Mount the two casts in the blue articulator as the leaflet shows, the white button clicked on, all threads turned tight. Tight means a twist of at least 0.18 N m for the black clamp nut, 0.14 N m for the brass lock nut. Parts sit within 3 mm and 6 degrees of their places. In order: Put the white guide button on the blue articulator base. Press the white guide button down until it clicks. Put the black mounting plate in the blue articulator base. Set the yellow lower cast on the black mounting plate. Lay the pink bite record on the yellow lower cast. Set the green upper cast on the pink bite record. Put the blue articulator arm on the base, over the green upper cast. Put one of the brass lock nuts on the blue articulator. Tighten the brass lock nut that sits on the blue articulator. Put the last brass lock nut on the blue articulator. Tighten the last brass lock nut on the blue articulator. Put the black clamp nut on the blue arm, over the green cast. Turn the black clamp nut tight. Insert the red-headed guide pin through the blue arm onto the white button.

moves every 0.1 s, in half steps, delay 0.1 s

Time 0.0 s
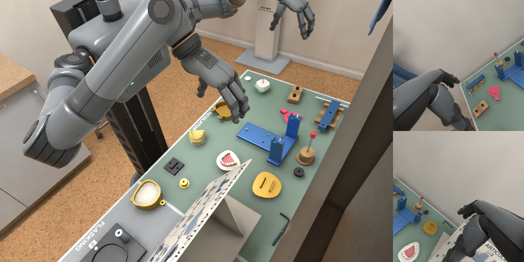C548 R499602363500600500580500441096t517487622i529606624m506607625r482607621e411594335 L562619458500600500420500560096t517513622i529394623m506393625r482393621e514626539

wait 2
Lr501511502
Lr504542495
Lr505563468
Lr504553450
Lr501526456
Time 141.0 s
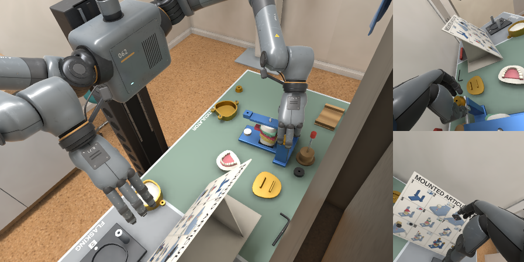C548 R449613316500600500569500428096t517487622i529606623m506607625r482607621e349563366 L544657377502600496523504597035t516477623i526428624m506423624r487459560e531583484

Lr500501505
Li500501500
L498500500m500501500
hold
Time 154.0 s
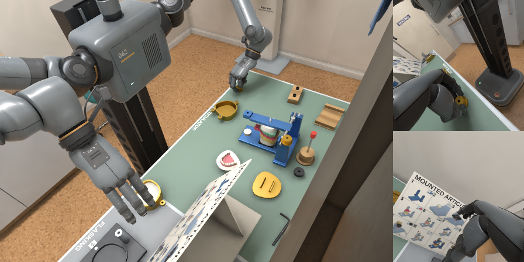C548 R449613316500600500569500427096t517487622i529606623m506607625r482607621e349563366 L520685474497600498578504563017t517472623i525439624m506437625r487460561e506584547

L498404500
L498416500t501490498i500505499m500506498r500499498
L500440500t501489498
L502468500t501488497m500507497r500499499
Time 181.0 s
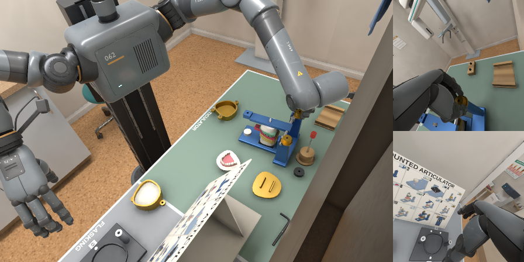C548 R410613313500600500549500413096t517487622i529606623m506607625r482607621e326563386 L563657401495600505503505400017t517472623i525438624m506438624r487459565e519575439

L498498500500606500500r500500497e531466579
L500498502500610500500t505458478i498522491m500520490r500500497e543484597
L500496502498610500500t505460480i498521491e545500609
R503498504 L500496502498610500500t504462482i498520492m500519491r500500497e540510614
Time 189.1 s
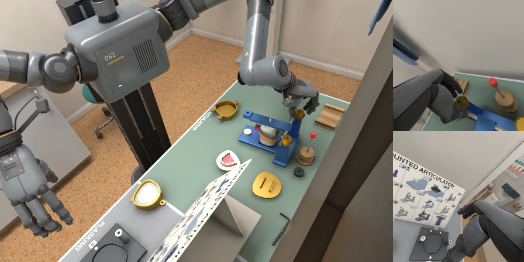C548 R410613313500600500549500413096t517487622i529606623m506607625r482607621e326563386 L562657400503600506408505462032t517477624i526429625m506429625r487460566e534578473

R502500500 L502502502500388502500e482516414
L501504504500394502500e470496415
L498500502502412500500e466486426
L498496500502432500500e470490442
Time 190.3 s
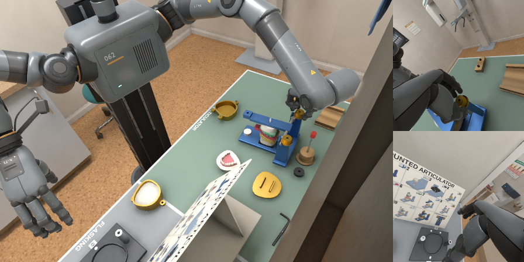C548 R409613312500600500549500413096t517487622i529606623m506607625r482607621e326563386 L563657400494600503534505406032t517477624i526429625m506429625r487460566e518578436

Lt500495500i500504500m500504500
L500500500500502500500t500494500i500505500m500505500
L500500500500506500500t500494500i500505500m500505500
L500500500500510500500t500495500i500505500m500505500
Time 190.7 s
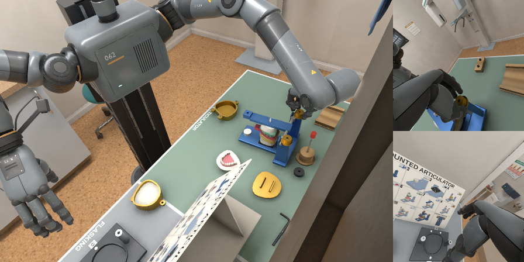C548 R410613313500600500549500413096t517487622i529606623m506607625r482607621e326563386 L563657401494600503534505406026t517474624i525432625m506432625r487460566e518578436

L500500502500518500500t500501500i500505500m500505500e504490512
L498500502500536500500t500493498i500503499m500503499e511482525
L498500500500556500500t502479493i499508497m500507496r500500498
L500500500500580500500t503466486i499513495m500512494r500500497e502456532
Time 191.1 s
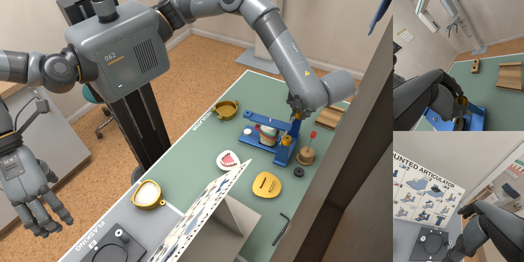C548 R410613312500600500549500413096t517487622i529606623m506607625r482607621e326563386 L563657401494600504518505402020t517473624i525437625m506437625r487460566e519576438

L500500500500596500500t504463484i499516494m500514493e516456556
R500498502 L498498502500604500500t504461481i499518493m500516492r500500497e533470580
L498498502498606500500m500517492r500500497e542486597
L500498502498606500500t504464482i499517493m500516492e543500605
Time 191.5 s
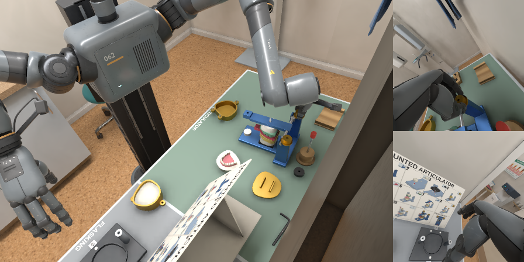C548 R409613312500600500549500413096t517487622i529606623m506607625r482607621e326563386 L562658400498600507452505412015t518469623i525437624m506437624r487459563e523568449

L500498502500604500500t503467484i499516494m500515493r500500497e539512610
L500498502500604500500t503469487i499514495m500513494e532520615
L500496502500604500500t502472488i499513495m500512494r500499497e522524618
L500496502498606500500t502474490i499512496m500511495
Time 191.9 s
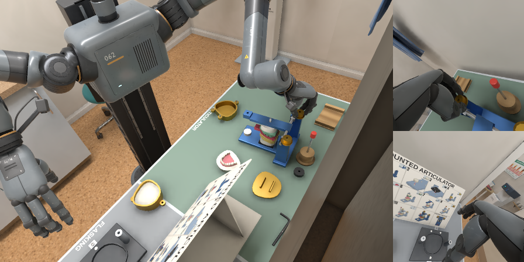C548 R410613313500600500549500413096t517487622i529606623m506607625r482607621e326564386 L562658400503600507404505473015t518469623i525437624m506437624r487459560e531570472

L500496502498606500500t501476490i499511496m500510495r500499498e502528617
R498500500 L500496502500606500500t501476491m500510496r500499498
L500496502500598500500t501477491r500499499
L502496502500576500500t502474490i499512496m500512495
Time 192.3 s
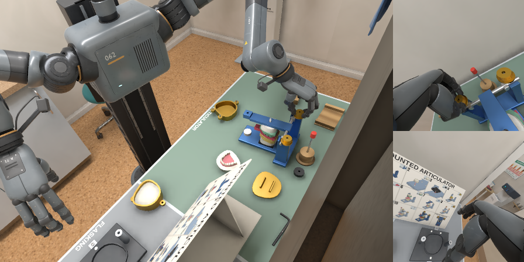C548 R410613313500600500549500413096t517487622i529606623m506607625r482607621e326563386 L561658400506600503414504550016t517469623i525437624m506437624r487458557e532576496

L502496502498550500500
L502496500498522500500t502472488i499513495m500513494e498510514
hold
L502496500500500500500
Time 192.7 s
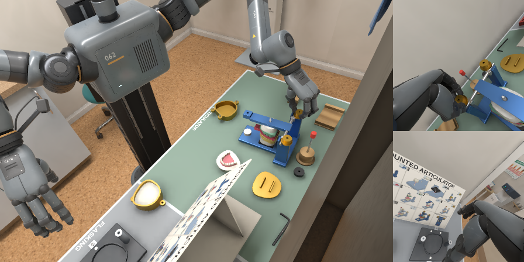C548 R410613313500600500549500413096t517487622i529606623m506607625r482607621e326563386 L561658401506600500441504581015t517469623i525437624m506437624r486458557e530578504

Lt502471488
Li499514496m500513494
Lt501480493i499509497m500509496
L502496500500496500500t500495499i500502499m500502499
L500496500500494500500t500501500i500499500m500499500
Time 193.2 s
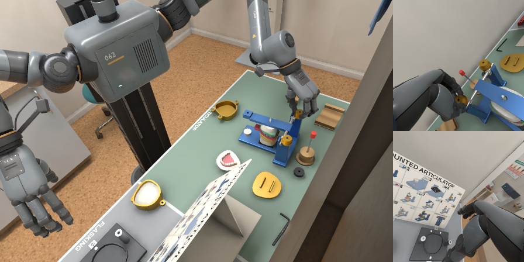C548 R410613313500600500549500413096t517487622i529606623m506607625r482607621e326563386 L561658401506600500441504581016t517469623i525437624m506437624r486458557e530578504

R500500500 L500496500500490500500t500501500i500499500m500499500
L502496502500482500500t500501500i500498500m500498500
L500498500500464500500t500501500i500498500m500498500
L500500498500442500500t500506499i501494500m500495500r500501502
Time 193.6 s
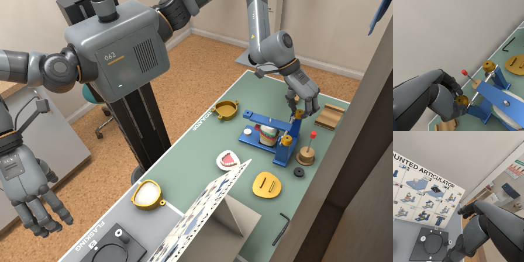C548 R410613313500600500549500413096t517487622i529606623m506607625r482607621e326563386 L561657401506600500432504573021t517472624i525434624m506435624r486458557e531578504

L502502498500418500500t500507499i501493500m500495500r500501505
L502502498500400500500t500505500i500496500r500501505e514488413
L502502498500394498500t500501500r500501506
L502500498502394498500t500499501r500501505
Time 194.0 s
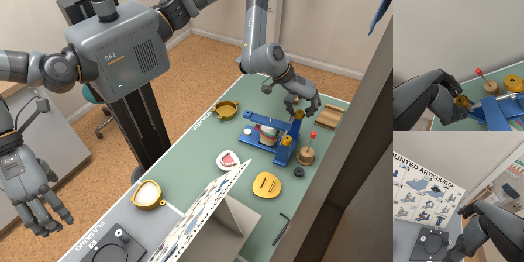C548 R410613313500600500549500413096t517487622i529606623m506607625r482607621e326563386 L562657400505600504401504517033t517478623i526428624m506430624r487459561e533577491

L500500498502396500500r500501504e498498393
L502500500500394500500
L502500502500394500500r500500501
L502502502502394502500r500500501e489524417
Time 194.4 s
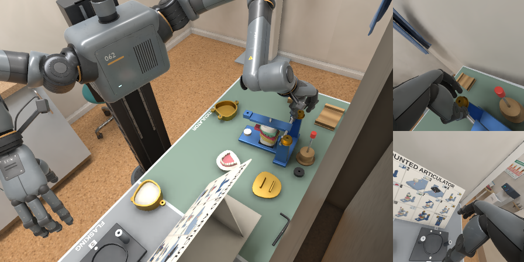C548 R410613313500600500549500413096t517487622i529606623m506607625r482607621e326564386 L562657400501600506419505441032t517477624i526429624m506429624r487460566e533577470

L501504504502394502500e478510416
L500502502502402502500e469496419
L500498500500424500500e469490438
L498498498500452500500e476492459
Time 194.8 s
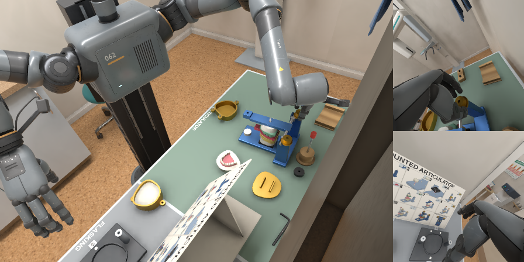C548 R410613312500600500549500413096t517487622i529606623m506607625r482607621e326563386 L563657401496600506482505402032t517477624i526429624m506429624r487460567e529580452

L498498500500478500500
hold
hold
hold
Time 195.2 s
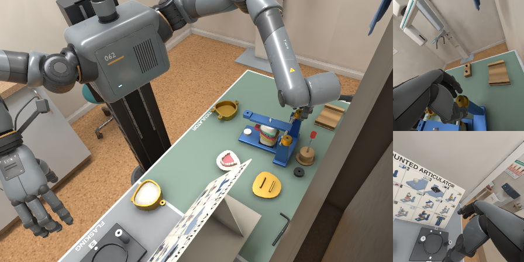C548 R410613313500600500549500413096t517487622i529606623m506607625r482607621e326563386 L562657400495600505498505400032t517477624i526429624m506429624r487460567e526579447

L502502500500502500500t500496500i500502501m500503501
L500502500500504500500t500494500i499508501m500509501
L500500500500510500500i499510500m500505500
L500500500500516500500t500495500i499506500m500506500
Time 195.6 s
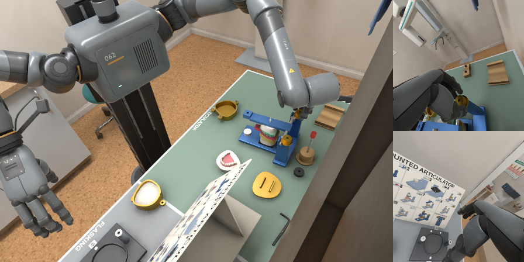C548 R410613312500600500549500413096t517487622i529606623m506607625r482607621e326563386 L563658400495600505495505400023t517473624i525433625m506434625r487460567e526579447

L500500500500530500500t500499499m500502499
L500500500500548500500t501483494i499509497m500509496r500500498
L500500500500572500500t503469487i499516494m500515493r500500497e503466534
L500498498500590500500t502472490i499514495m500513494
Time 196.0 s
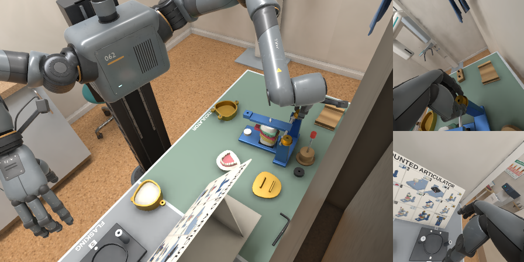C548 R410613313500600500549500413096t517487622i529606623m506607625r482607621e326564386 L563658400497600506466505406017t517470623i525437625m506437624r487460566e527576450

L500498500500596500500t503472489i499514495m500514494r500500497
L498498502500592500500t504469487i499516494m500516493r500500497
L498498502500572500500t504467485m500517492e518496570
L500498502500548500500t504468486r500500497
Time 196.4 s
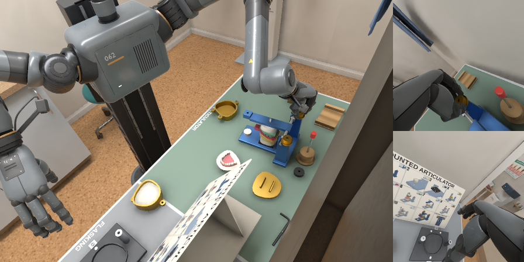C548 R410613313500600500549500413096t517487622i529606623m506607625r482607621e326564386 L562658400501600507413505450015t517469623i525438624m506438624r487460562e528569463

L500498500498524500500t503471487i499515494m500515493
Lt503473489i499513495m500513494r500500497
L502496500500500500500t502476491
Lt502477492i499512496m500512495r500499498
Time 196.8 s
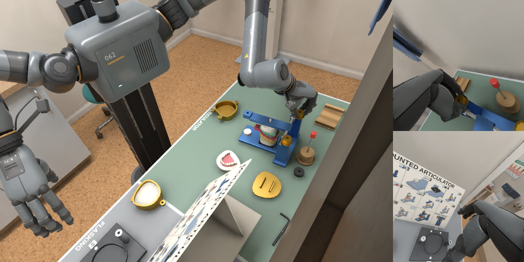C548 R410613313500600500549500413096t517487622i529606623m506607625r482607621e326563386 L562658400502600506406504465015t517469623i525437624m506438624r487460559e530570470

Lt502478492m500511495
L500498500500504498500t502479492i499511496r500499499
L500498500500524498500t502479493i499510497m500510496r500499499
L500498500500540500500r500499499
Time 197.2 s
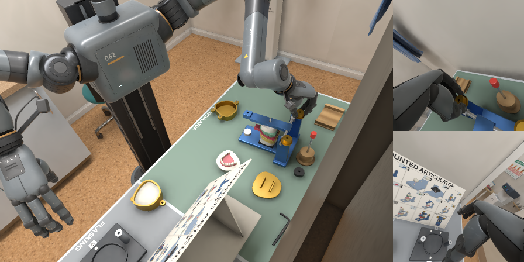C548 R410613313500600500549500413096t517487622i529606623m506607625r482607621e326563386 L562658400503600507405505469015t517470623i525438624m506438624r487459557e530570470

L500496500500530500500t502477492i499511496m500512495r500498499
hold
hold
hold
